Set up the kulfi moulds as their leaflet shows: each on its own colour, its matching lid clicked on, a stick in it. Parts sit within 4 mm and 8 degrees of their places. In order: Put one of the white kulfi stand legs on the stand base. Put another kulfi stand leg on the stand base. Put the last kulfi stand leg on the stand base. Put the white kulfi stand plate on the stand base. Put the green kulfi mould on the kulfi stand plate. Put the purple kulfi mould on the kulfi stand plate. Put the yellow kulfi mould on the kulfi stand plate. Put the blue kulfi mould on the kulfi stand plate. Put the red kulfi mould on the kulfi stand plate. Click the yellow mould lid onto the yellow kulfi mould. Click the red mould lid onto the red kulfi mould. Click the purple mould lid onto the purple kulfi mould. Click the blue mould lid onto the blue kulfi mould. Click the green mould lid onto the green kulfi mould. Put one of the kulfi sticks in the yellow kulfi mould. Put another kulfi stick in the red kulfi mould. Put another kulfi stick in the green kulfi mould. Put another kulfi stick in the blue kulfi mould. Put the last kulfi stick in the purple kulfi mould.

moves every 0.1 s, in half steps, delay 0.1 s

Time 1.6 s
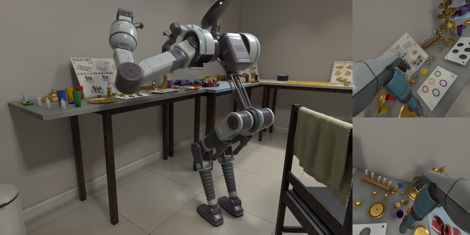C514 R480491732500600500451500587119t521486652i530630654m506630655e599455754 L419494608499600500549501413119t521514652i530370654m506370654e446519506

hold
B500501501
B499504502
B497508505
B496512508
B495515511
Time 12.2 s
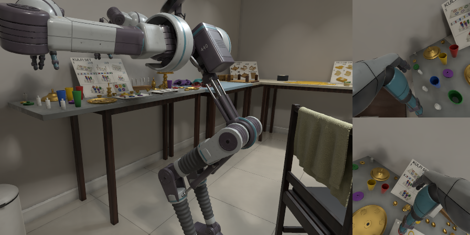C514 R387491605500600500421500561119t521486652i530630654m506630655e488455672 L344505523500600499588500452119t521514652i530370654m506370654e401480404

L491508487500494500500
L492508488
L494506492500496500500
L494504492
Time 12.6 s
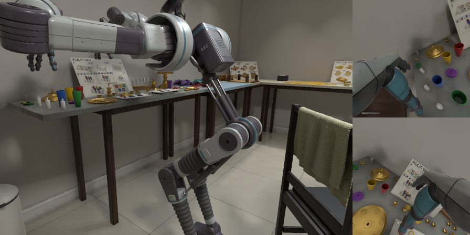C514 R387491605500600500421500561119t521486652i530630654m506630655e488455672 L342506521500600499589500455119t521514652i530370654m506370654e402480403

L496504493502496499500
L496504493
L497504495501498502500
L498504497
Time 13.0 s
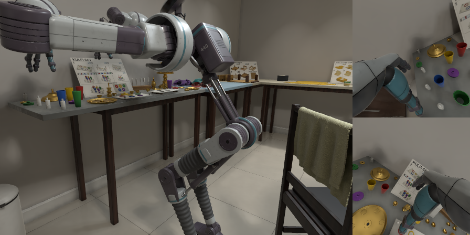C514 R387491605500600500421500561119t521486652i530630654m506630655e488455672 L341507520500600500590500457119t521514652i530370654m506370654e403480402

L498502497500498500500
hold
hold
hold
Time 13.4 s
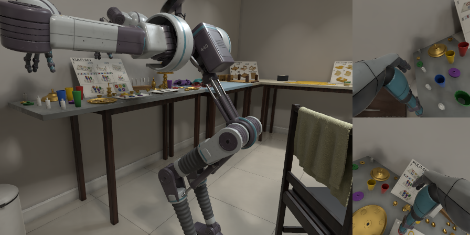C514 R387491605500600500421500561119t521486652i530630654m506630655e488455672 L340507519500600500591500458119t521514652i530370654m506370654e403480402

L500500500
hold
hold
Li502500500m501500500
Li503500500m502500500
Li503500500m503500500
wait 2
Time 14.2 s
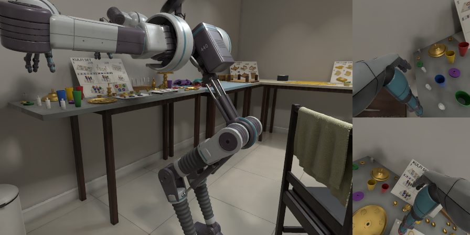C514 R387491605500600500421500561119t521486652i530630654m506630655e488455672 L340507519500600500591500458119t521514652i533371654m509370654e403480402

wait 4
Ri502500500m501500500
Ri503500500m502500500
Ri503500500m503500500
hold
hold
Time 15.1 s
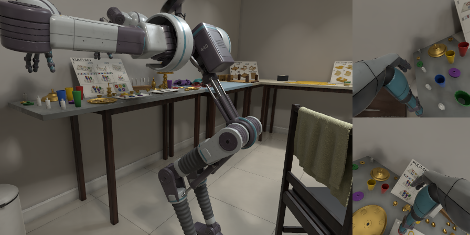C514 R387491605500600500421500561119t521486652i533629654m509630655e488455672 L340507519500600500591500458119t521514652i533371654m509370654e403480402

hold
hold
R519508521500506500500t500501500i501496501m500498500 L494528506500508500500t500499500i501504501m500502500
R540518543500512500500t500505501i501492501m500495500 L490560514500516500500t500495501i501508501m500505500
R560528566500520500500t500508501i500489501m500492500e561516539 L484586520500526500500t500492501i500511501m500509500
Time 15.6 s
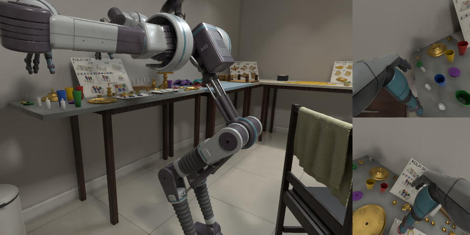C514 R391492609500600500424500564118t521488652i534625655m509628654e492457675 L339513520500600500588500453118t521512652i534375655m509372654e403480401

R568530575500524500500t500510501i500489500m500490500e570516540 L484594523500532500500t500490501i500511500m500510500
R573532579500528500500t500511501i500490500m500489500e572514536 L484586520500528500500t500489501i500510500m500511500
R574530576502530499500t500511500i500491500m500489500e570514533 L487566513501518502500t500489500i500510500m500511500
R574532576501532497500t500506500i500496500m500495500e574498528 L493536507t500489500i500510500m500511500
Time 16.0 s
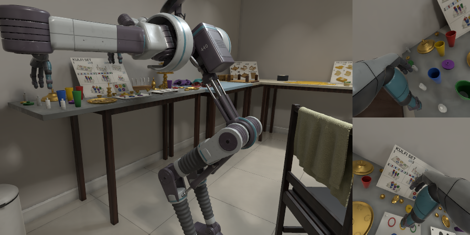C514 R406499625499600500437499578092t522501654i534612655m509615654e507460683 L336530525500600499578499437092t522499654i534388655m509385654e402482402

R573532579501534497500t500504500i500497500m500495500e578482523 L498512501503504501500t500489500i500511500m500511500
R575532580502538499500t499500500i500501500m500499500e579470518 Lt500489500i500511500m500511500
R573530579502538499500t500508500i500497500m500496500e578474516 L500498500500500500500t500489500i500511500m500511500
R571530575502538499500t500501500i500499500m500499500e575472513 Lt500490500i500511500m500512500
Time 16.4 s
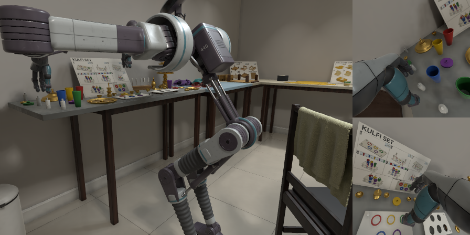C514 R421506641499600501459499591085t521505653i534610655m509612654e524456687 L336531525500600500577500436065t522486653i534402655m509398654e403482402

R571532575501538497500t500502500m500498500e570476509 Lt500491500i500511500m500512500
R570530574501538497500e567494511 Lt500491500i500506500m500511500
R570530574502538499500e560514511 Lt500491500i500504500m500505500
R568530575502538499500e559504506 Lt500497500m500503500
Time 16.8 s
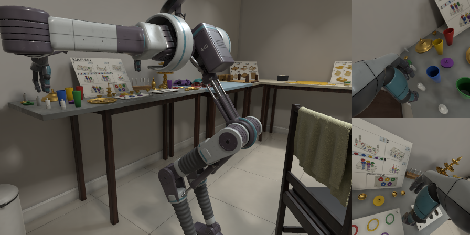C514 R436512657499600501485499599082t521507653i534608655m509610654e538455689 L336531525500600500577500436043t522475653i534412655m509412654e403482402

R568530575502538499500e559494502 Lt500497500
R568530575501538497500e560502504 Lt500498499i500502499m500502499
R571530575502538499500e561520505 Lt500493499i500504499m500504499
R572532577502538499500e561528505 Lt500499500i500501500m501500500
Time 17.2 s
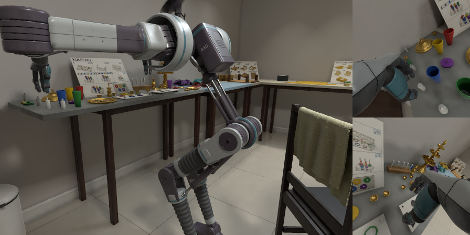C514 R450518672500600501513499599082t521507653i534608655m509610655e552456690 L336531525500600500577500436037t522471653i534414654m509414654e403482402

R573534579502538499500e562526502 L501500502i500499501m500499501
R571532578502536499500e560526501 Lm500498501
R572532577502536499500e559530499 Lt500501500i500499500
R573532579502534499500e560528496
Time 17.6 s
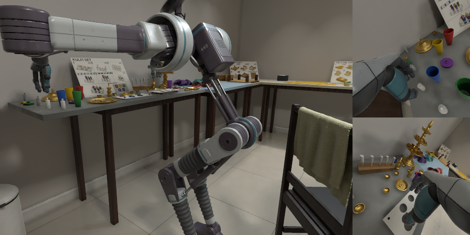C514 R465525688500600501538499592082t521507653i534608655m509610655e565462690 L336531525500600500577500436038t521471653i534413655m509413655e403482402

R573534579502532499500e559528495
R573532579502528499500e559524492
R571530575502526499500e557524491
R561526563502520499500e549520491
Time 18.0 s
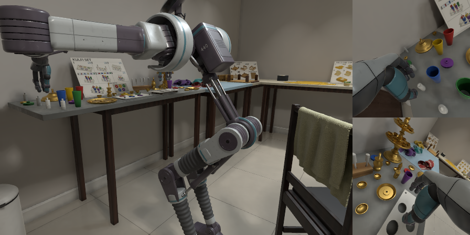C514 R480532704501600501557499582082t521507653i534608655m509610655e578468689 L336531525500600500577500436038t521471653i534413655m509413655e402482402

R545520547502514499500
R525512524
R508504509
hold
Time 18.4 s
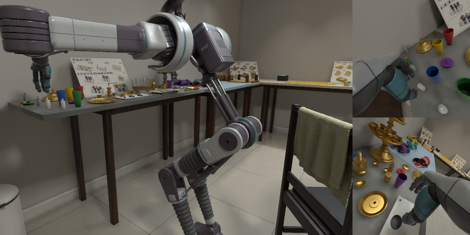C514 R487535711501600501562498578082t521507653i534608655m509610655e583470688 L336531525500600500577500436038t521471653i534413655m509413655e403482402

hold
R500500500500502500500 L501520509
R500500500 L504542517501502502500
R498500501500500500500 L505556516
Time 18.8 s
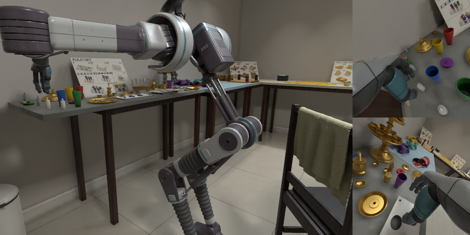C514 R487535711501600501563498578082t521507653i534608655m509610655e582470688 L336535527500600500577500436038t521471653i534413655m509413655e402483403

L503554508t500498500i500502500m500502500
L500546500t500495500i500505500m500506500
L501536497500500500500t500491500i500509500m500509500
L501520497t500489500i500511500m500511500
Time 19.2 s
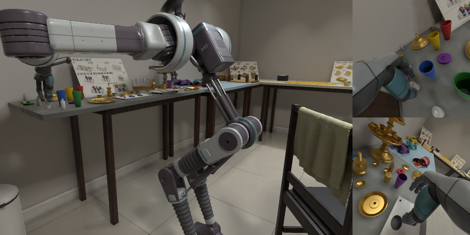C514 R486535711501600501562498578082t521507653i534608655m509610655e582470688 L336545527500600500577500436029t522467653i534418655m509418655e401484403

Lt500489500i500511500m500507500
Lt500497500i500505500m500506500
Lt500501500m500501500
Lt501491497i499505498m500505498
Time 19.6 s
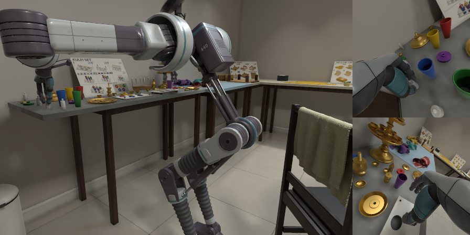C514 R486535711501600501562498578082t521507653i534608655m509610655e582470688 L336546527500600500577501436015t521461653i534426655m509426655e401484403

Lt502480493i498510496m499509495
Lt503472490i498514495m499512494
Lt503477492i498512496m499510495
Lt502483495i498509497m500508497
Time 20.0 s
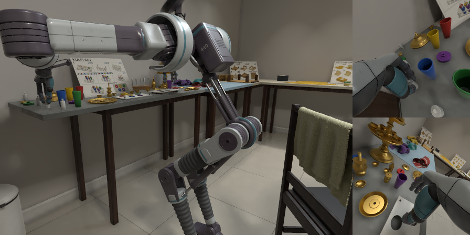C514 R486535711501600501562498578082t521507653i534608655m509610655e582470688 L336546527500600500577501436009t522456652i534427654m508428653e401484403

Li497510497
hold
Lt502484495
L501496502
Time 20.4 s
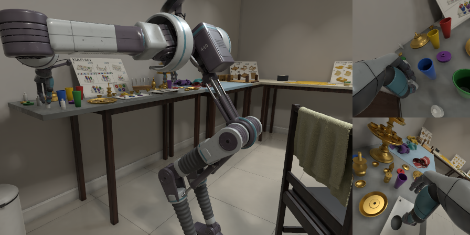C514 R486535711501600501562498578082t521507653i534608655m509610655e582470688 L336546527500600500577501436009t522457652i534427655m508428654e401484403

L501468502t502486495i498509496m500507497
L498436501
L498406501t502485495
L506396508
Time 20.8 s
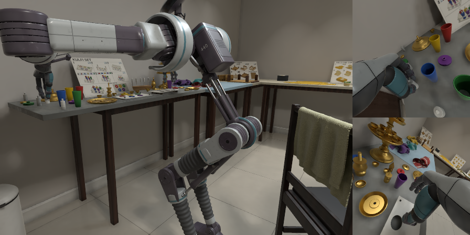C514 R486535711501600501562498578082t521507653i534608655m509610655e582470688 L336535527499600500577501436009t522457652i534427654m508428654e401483403

L526414536t502482494i498511496m500508496
L547444565t502479493i498512496m500510496
L563476588t502477491i498514495m500511495e450520552
L569492593t502475491
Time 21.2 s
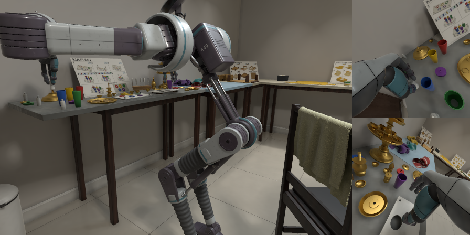C514 R486535711501600502562498578082t521507653i534608655m509610655e582470688 L345522538500600501577501436009t522457652i534427654m509428654e395486410

R500500500 L570498595500502500500i497514495
L572500594m499512494
L572500594500502500500t502476491
L572500594t502478492m499511495e445526594
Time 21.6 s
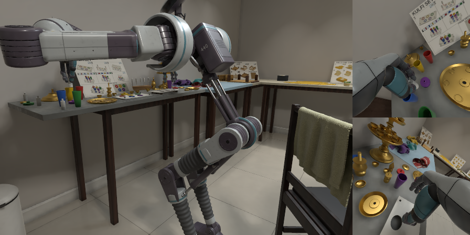C514 R486535711501600502562498578082t521507653i534608655m509610655e582470688 L360521558499600501576501435009t522456652i535427654m509427654e383491426

L572502594t502479492i497513495e447522602
L572502594500502500500m499510495e451522604
L572500594t502480493i497512496e455522614
L573500593501502502500e460520617
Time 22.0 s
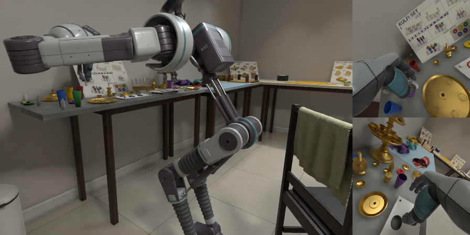C514 R486535711501600502562498578082t521507653i534608655m509610655e582470688 L375522577499600501576501435009t522457652i535427654m509428654e373496448

L572500594e466516623
L572500594e471514627
L572500594e478512630
L572502591501502502500e487510629
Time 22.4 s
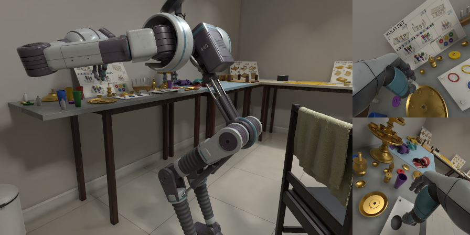C514 R486535711501600502562498578082t521507653i534608655m509610655e582470688 L390522596499600501575502434009t522457652i534427655m509428654e367499474

L571500592e493506627
L571500592e499504630
L573500593e507502630
L573500593501502502500e514500627
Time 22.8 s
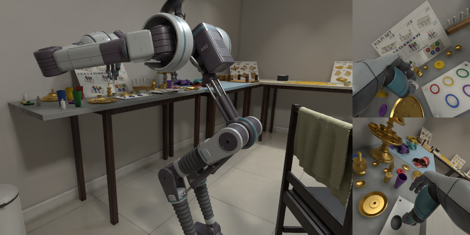C514 R486535711501600502562498578082t521507653i534608655m509610655e582470688 L405521615498600502575502434009t522457652i534427655m509428654e367500501

L571500592e521500623
L571500592e527502621
L571500592e527474614
L572500591e528454608
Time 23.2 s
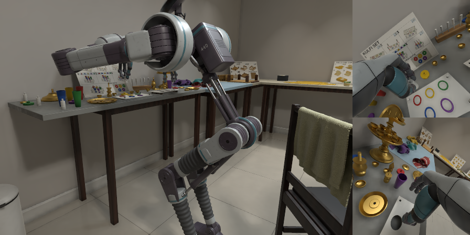C514 R486535711501600502562498578082t521507653i534608655m509610655e582470688 L420522634498600502574503433009t522457652i534427655m509428654e372498526

L571498592501502502500e535462604
L568504589e541482598
L555528572
L539554548503500501500e524508544
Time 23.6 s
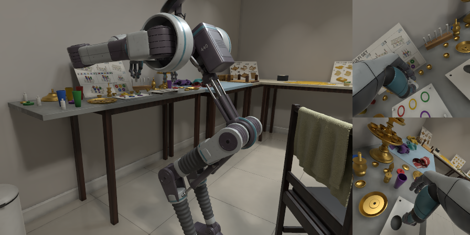C514 R487535711501600501562498578082t521507653i534608655m509610655e582470688 L434523652497600501574503433009t522457652i534427655m509428654e380493547

L518564524e506496513
L504556507e499498498
L498536497
L498514497t501484495i497511496m500508497
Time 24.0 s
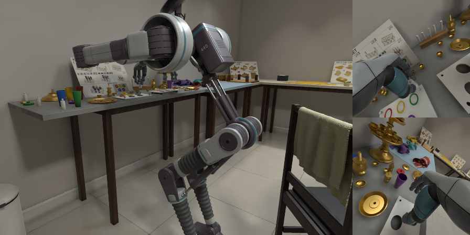C514 R486535711501600501562498578082t521507653i534608655m509610655e582470688 L436535655497600502574504433009t522457652i534427655m509428654e381494549

Lt501487496i497510497m500506498
Lt501488497
L500502500t501488496i498509497
L498514501502500499500m500505498
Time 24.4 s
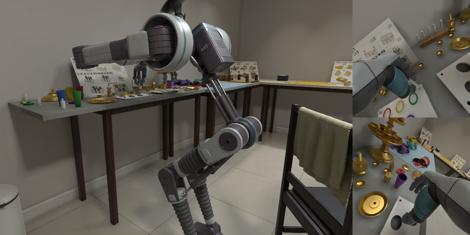C514 R486535711501600501562498578082t521507653i534608655m509610655e582470688 L436535655497600503574504433010t522458653i534427655m509428654e381494548

L496528501
L496530501t501488496i498508497
L498522501t501487496
L500518500i498509497
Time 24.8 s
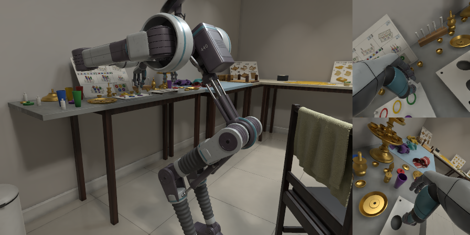C514 R486535711501600501562498578082t521507653i534608655m509610655e582470688 L435540655498600503574504433010t522458652i534427655m509428654e381498547

L500518500t501486496
L500518500
L500518500e498502497
Le499500498
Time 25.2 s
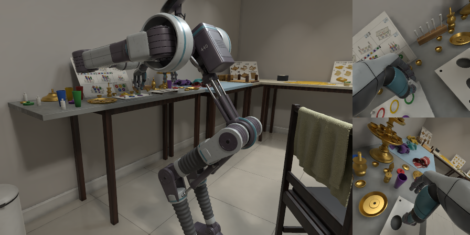C514 R486535711501600501562498578082t521507653i534608655m509610655e582470688 L435543655498600503574504433010t522458653i534427655m509428654e381500547

Lt502485495i498510496m500506497
L500506500500498500500t502483494i498511496m500507497
Lt502480493i498512495m500508496
L500506500500500500500t502478492i497513495m500509496
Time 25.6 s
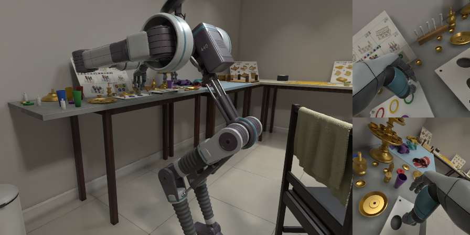C514 R486535711501600501562498578082t521507653i534608655m509610655e582470688 L435543655497600504575504433009t522457652i534428654m509428654e381499547

Lt502483494i498510496m500507497
L500502500t500494498i499503499m500503499
L500500500t500501500i500499500m499500500
Lm500499500
L500500500t500501500i500499500m500499500
Lt500501500i500499500m500498500
Lt500503500i500497500m500497500
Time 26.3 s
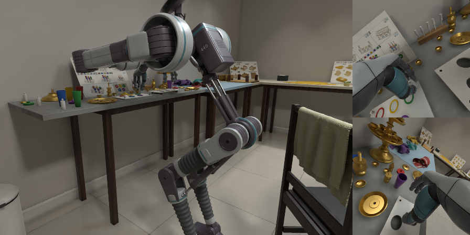C514 R486535711501600501562498578082t521507653i534608655m509610655e582470688 L435543655497600504574504433014t522460652i534425655m509426654e381499547

Lt500507500i499492500m500492500
L500496500i499492500m501492500
L500474500t500504500i499495500m500495500
L497448499t500501501i500499500e498468504
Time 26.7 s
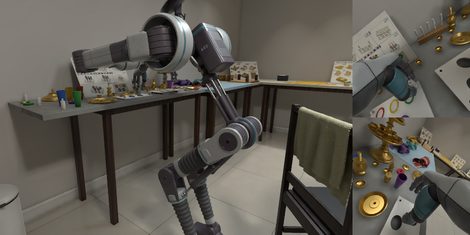C514 R486535711501600501562498578082t521507653i534608655m509610655e582470688 L435542655498600504574504433028t521466652i533418654m509418654e381499547

L489422495m500500501e494456499
L480410487t500501500i500499500m500498500e486448486
L454418470500496500500t500501500m500498500
L429440454499492498500
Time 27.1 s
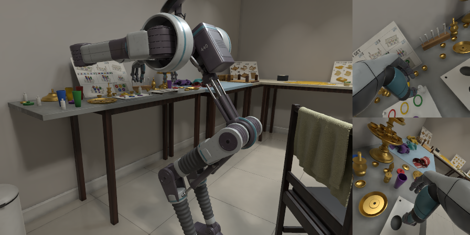C514 R487535711501600501562498578082t521507653i534608655m509610655e582470688 L431525652497600504575505434029t521467653i533417654m509417654e378489544

L411466441499488498500t500501500e465484422
L406484437499484498500e467490417
L406496437500482500500e469498417
L406502437497480499500e473504419
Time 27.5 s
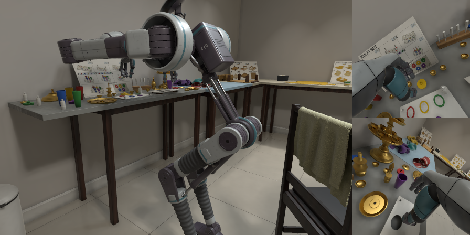C514 R486535711501600501562498578082t521507653i534608655m509610655e582470688 L412520640498600504581504442031t521468653i533417655m509416654e371488527

L404502439497480499500e478502423
L404500439500478500500e481500421
L406504437500478500500e484502422
L404502439498478501500e488500427
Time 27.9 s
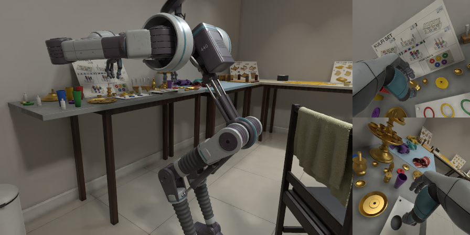C514 R486535711501600501562498578082t521507653i534608655m509610655e582470688 L392521627498600503589503455031t521468653i533417655m509416654e367488510

L404504441497476499500e490500435
L400504444500474500500e494500440
L400502446500474500500e495498441
L398502447498476501500e497498449
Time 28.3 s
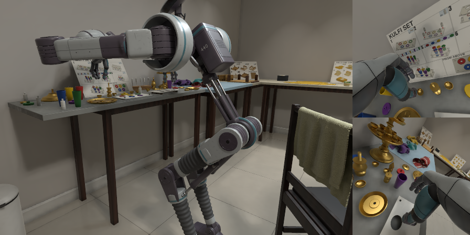C514 R486535711501600501562498578082t521507653i534608655m509610655e582470688 L371521616498600502596502471031t521468653i533417655m509416654e365488497

L398502450498476501500e499498455
L399502452500474500500e500498460
L397502453500474500500e500498464
L395502454498474501500e500498471
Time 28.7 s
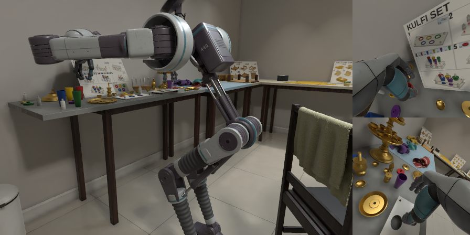C514 R486535711501600501562498578082t521507653i534608655m509610655e582470688 L350522606499600502599501489031t521468653i533417655m509416654e365488488

L394502455498474501500e500496478
L396502459500474500500e501498483
L394500460500476500500e501496490
L394502460499476503500e500496493
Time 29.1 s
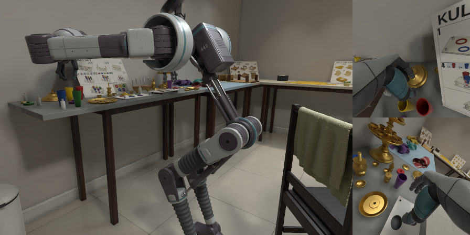C514 R486535711501600502562498578082t521507653i534608655m509610655e582470688 L328522597500600501600500507031t521468653i533417655m509416654e365487484

L393502461499478503500e499494498
L394502462499478503500
L392502463499480503500
L392502463499480503500
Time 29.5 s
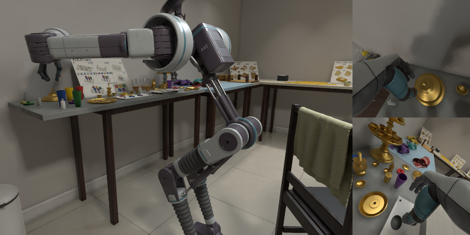C514 R486535711501600502562498578082t521507653i534608655m509610655e582470688 L306523589500600500597500523031t521468653i533417655m509416654e365487485

L394502462501482502500e499492517
L395502464501482502500e499488524
L399508466499486503500e500492526
L408518470499488503500
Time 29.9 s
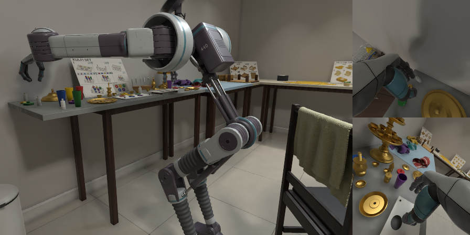C514 R486535711501600502562498578082t521507653i534608655m509610655e582470688 L284524582501600500594499535031t521468653i533417655m509416654e365485490

L432530478
L458536487
L481528493
hold
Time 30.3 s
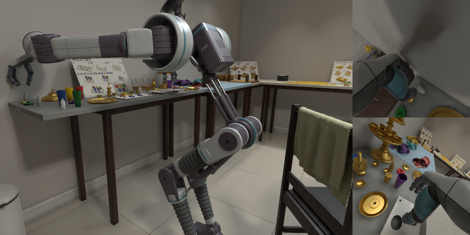C514 R486535711501600501562498578082t521507653i534608655m509610655e582470688 L273530578500600500593499538031t521468653i533417655m509416654e365487493

hold
hold
hold
hold
